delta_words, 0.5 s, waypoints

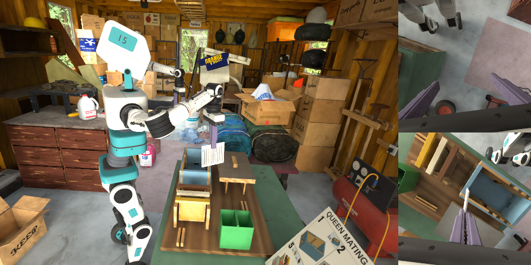R 87 420 889, 6 100 -1, -38 3 92, 3. L -129 423 1495, 0 100 0, -44 0 90, 128. Base. Camera 689, 2 37 93, 100 -5 0

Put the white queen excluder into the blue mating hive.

R left 70 up 6 away 75 tipaway 2 cw 23 tipright 1 close 3 L right 0 B500500500
